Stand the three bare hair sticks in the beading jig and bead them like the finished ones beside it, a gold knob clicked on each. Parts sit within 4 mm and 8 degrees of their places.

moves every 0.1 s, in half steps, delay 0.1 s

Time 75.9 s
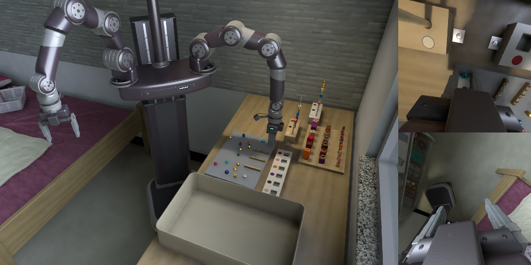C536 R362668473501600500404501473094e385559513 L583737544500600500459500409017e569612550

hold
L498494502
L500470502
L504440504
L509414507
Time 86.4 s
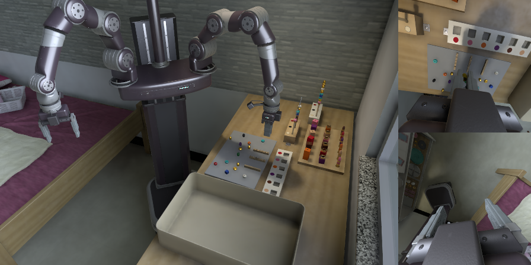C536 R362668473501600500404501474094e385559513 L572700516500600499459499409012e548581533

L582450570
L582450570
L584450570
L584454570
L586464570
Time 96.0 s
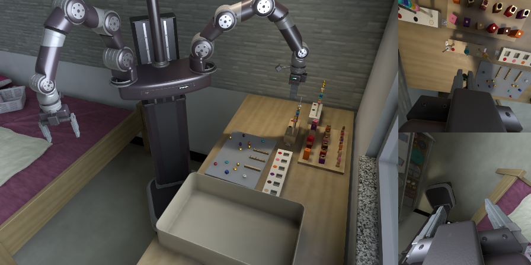C536 R362668473501600500404501473094e385559513 L610683569500600500459500409012e563576571

L555500538
L528500520
L509500507
hold
hold
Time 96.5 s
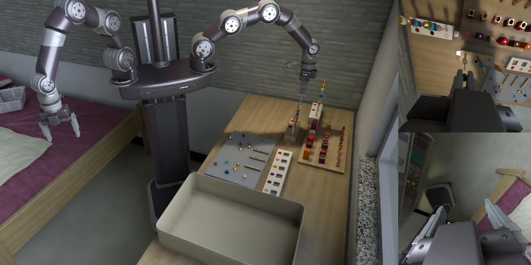C536 R363668473501600500404501473094e385559513 L623683578500600500459500409012e568583576

hold
hold
L498498500
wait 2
Re502506506 L498510502
L498522502
L498524502
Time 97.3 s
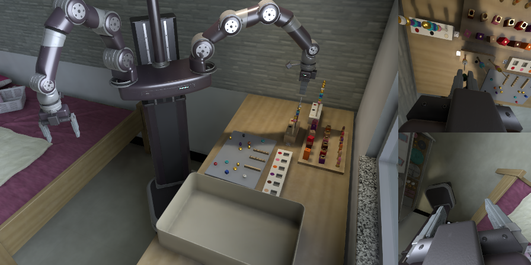C536 R362668473501600500404501473094e386560513 L622685578500600500459500409012e568584576

L500518502
L498516502
L498514500
L498508500
hold
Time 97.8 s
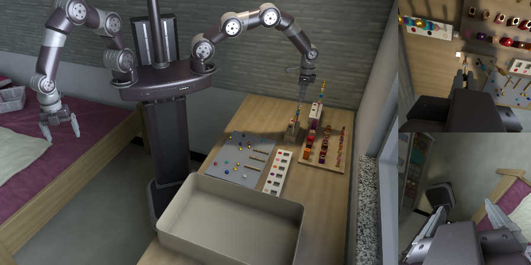C536 R362668473501600500404501473094e386560514 L623690578500600500459500409012e569588576

hold
hold
L496522500
L496544500
L496554500
L498546500500500500514
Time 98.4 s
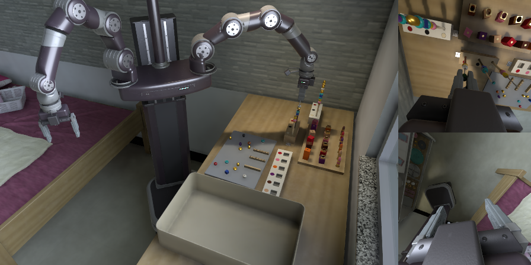C536 R362668473501600500404501473094e386560514 L622694578500600500459500409012e571591576

L498526500
hold
hold
L492496503
L469492512
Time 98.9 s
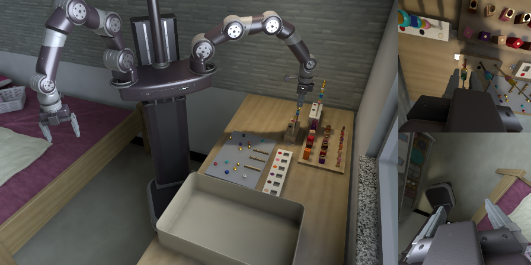C536 R362668473500600500404501473094e386560514 L622701578500600500459500409026e572596576

L441486521
L416494506500510500500
L400508482500520500500
L397520460500528500500
L404526449500530500497
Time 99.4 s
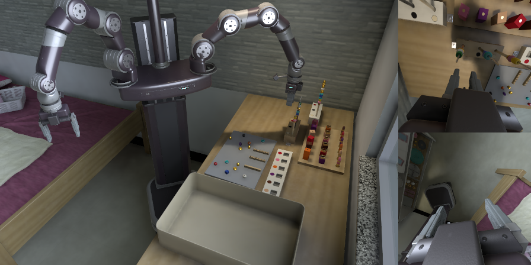C536 R362668473500600500404500473094e386560514 L607701578501600500453500412026e567587577

L404530445500532502500
L406530445498532502500
L404530445498532502500
L404530447500530500500
L404528447500530500500
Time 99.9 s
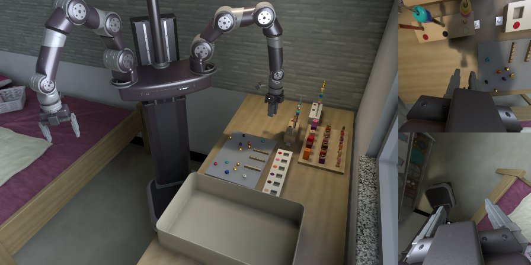C536 R362668473500600500404500473094e386560514 L582709564500600500430500428023e563585566

L404530445500532500500
Re500502500 L406532445500532502500e488526427
L406534447500530502500e486534421
L412542449498522500500e480546417
L416552454498514500500
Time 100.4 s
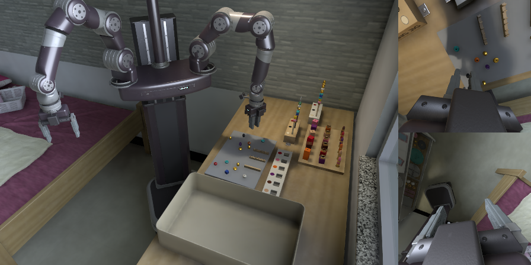C536 R362668473500600500404500473094e386560514 L558717549500600501413500450023e558590548

L433550463
L454540473
L475522488
L492508497
hold
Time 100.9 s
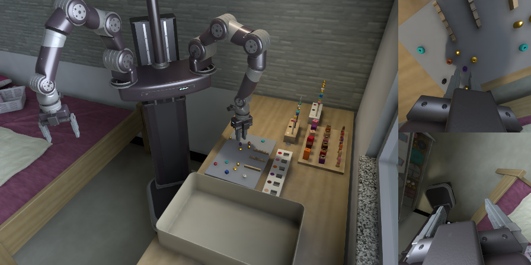C536 R362668472501600500404501473094e386560514 L543728540500600500410500456023e552602533

hold
hold
hold
L502516500
L502534500
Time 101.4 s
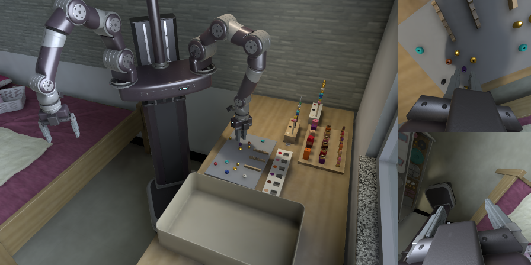C536 R362668472501600500404501473094e386560514 L543728540500600500410500456023e552603533

L500540502
L500534502
L500522502
L500512502
hold
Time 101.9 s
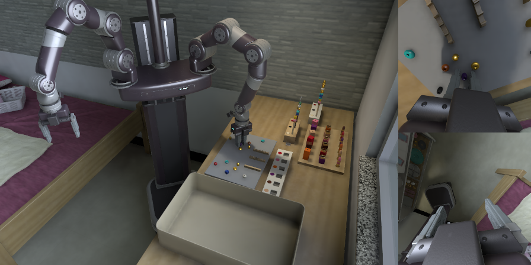C536 R362668472501600500404501473094e386560514 L543737540500600500410500456023e553611532

hold
L500498502500500500477
hold
hold
hold
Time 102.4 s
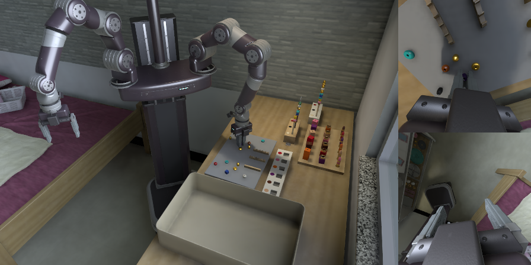C536 R362668472501600500404501473094e386560514 L543737540500600500410500456012e554612532

L500494500
L502470502
L508442503
L527422510500492500500
L545418517500484500500
L564422521500476500500
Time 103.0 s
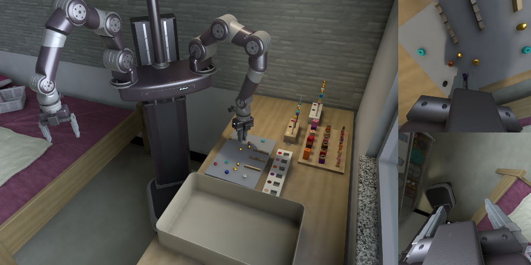C536 R362668472501600500404501473094e386560514 L546727541500600500411500454012e554601535

L576430524500472500500
L582432526502468500500
L582434526502468500500
L580434524500468500500
L580434526500468500500
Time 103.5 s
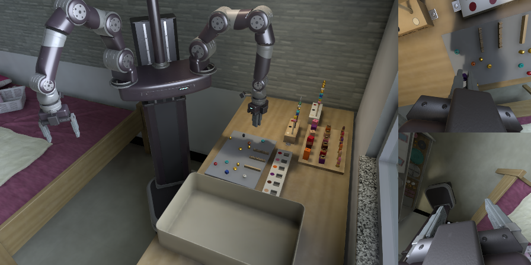C536 R362668473501600500404501473094e386560514 L564709547500600500425500434012e556582550

L580436528500468500500
L584434528502470500500
L582436526502470500500
L582438526500470500500
L586448527500474500500
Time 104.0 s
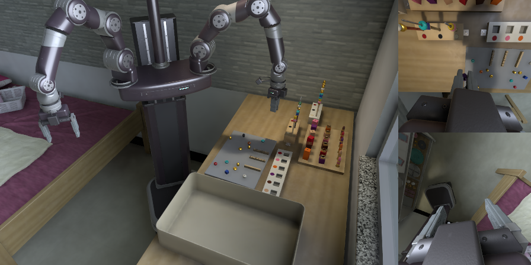C536 R362668473501600500404501473094e386560514 L585692554500600500446500416012e556572560

L592460529500480500500
L597476531500488500500
L595490531
L580498526
L558500518
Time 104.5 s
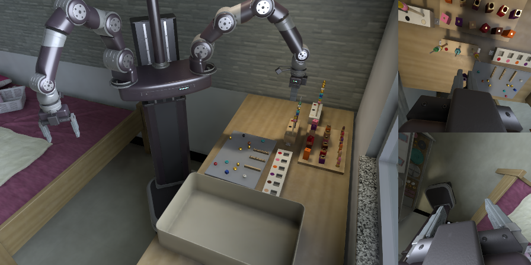C536 R362668473501600500404501473094e386560514 L609683561499600499460499409012e562575567

L529500510
hold
L498498500
hold
hold
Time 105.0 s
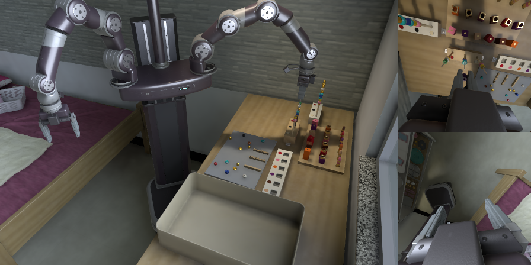C536 R362668473501600500404501473094e386560514 L617683564500600500459500409012e565580568

hold
L500512500
L500524500
L498526500
L498518500
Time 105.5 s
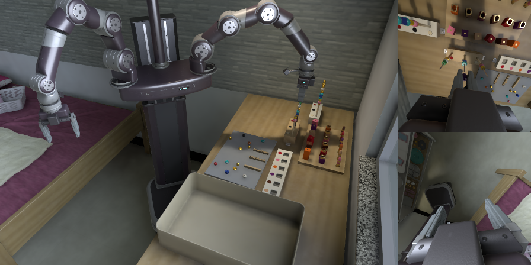C536 R362668473501600500404501473094e386560514 L617686564499600500459499409012e566582568

L498514502
L498514502
hold
hold
L498498500
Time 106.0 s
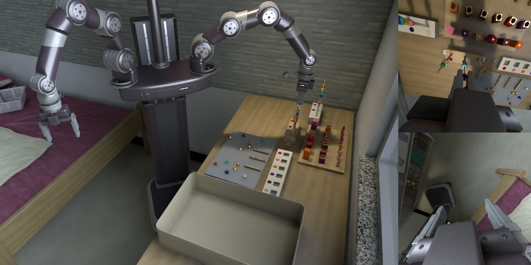C536 R362668473501600500404501473094e386560514 L617690564500600500459500409012e568584568

hold
L498502500
L498522500
L498542502
L496552502
L498544502500500498514
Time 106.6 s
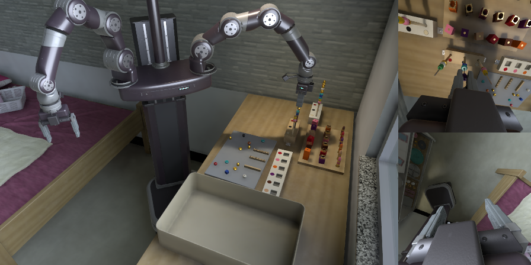C536 R362668473501600500404501473094e386560514 L617695564499600500459499409012e569588568

L498526500
L496508500
hold
L492496503
L471490514
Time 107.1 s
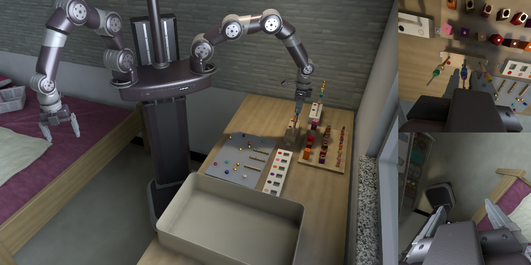C536 R362668473501600500404501473094e386560514 L616701564500600500459500409026e571592568

L446488522
L425504510
L413528489500500500503
L413548469
L418558456
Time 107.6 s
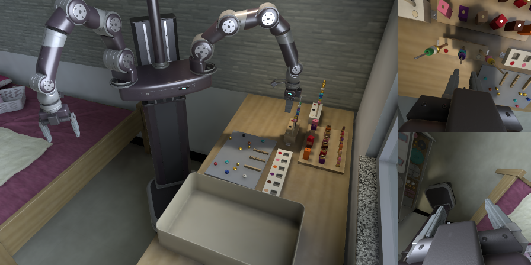C536 R362668473500600500404500473094e386560514 L602703565501600500459500409029e567586568

L420562452
L422562454
L422564456
L425564460
L441552466500500500500
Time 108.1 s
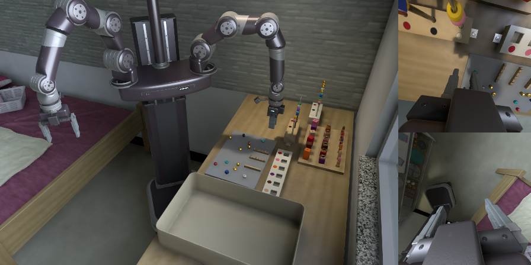C536 R362668473500600500404500473094e386560514 L582719553500600500459500409029e566595556

L456538475
L477520488
L494506496
L500498500
hold
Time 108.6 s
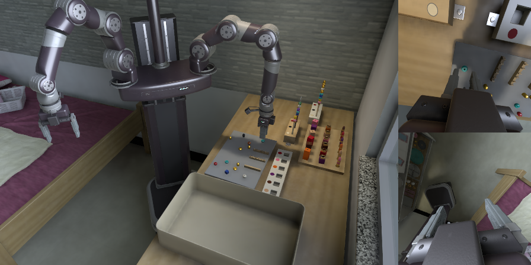C536 R362668472501600500404501473094e386560514 L572728547500600500459500409029e565602549

L500500502
L502516500
L500532500
L500538500
Re500502500 L500532502e512532497
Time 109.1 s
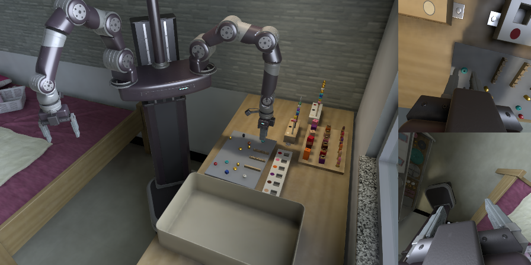C536 R362668473501600500404501473094e386560514 L573732547500600500459500409029e565605549

L500520502
L498510502
hold
hold
hold
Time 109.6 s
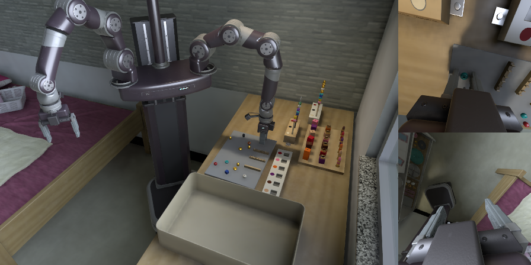C536 R362668473501600500404501473094e386560514 L573737547500600500459500409029e567610549

L500500502500500500471
hold
hold
L498498500
L500482500
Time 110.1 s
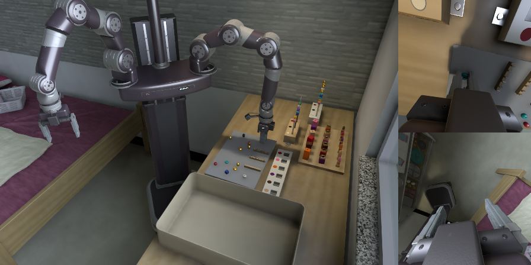C536 R362668473501600500404501473094e386560514 L573737547500600500459500409016e567611549

L504452502
L512424503
L522404502e479414516
L534398503e474412522
L542396503
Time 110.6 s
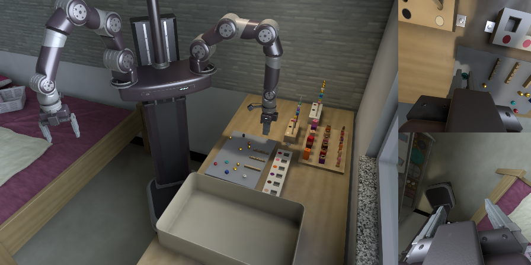C536 R362668473500600500404501473094e386561514 L576721547501600500459500409016e565597550

L548396504
L550398504
L552398504
L554402504
L567414505
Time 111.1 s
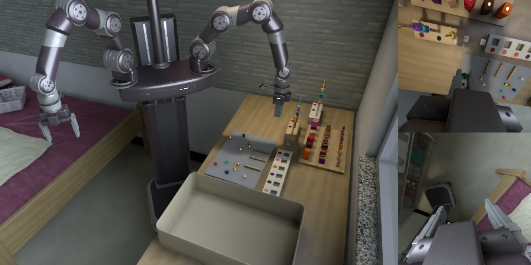C536 R362668473501600500404501473094e386561514 L589695548500600500459500409016e558577556

L585434506
L589460505
L575484506
L550496504
L524500502
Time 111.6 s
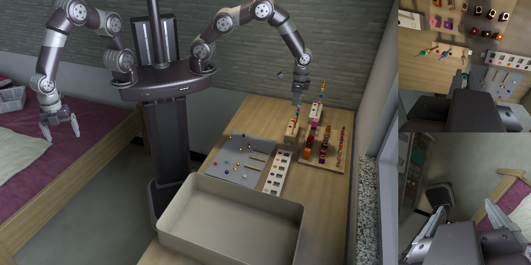C536 R362668473501600500404501473094e386561514 L608683549500600500459500409016e560576560

hold
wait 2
L498498502
hold
hold
L498498502
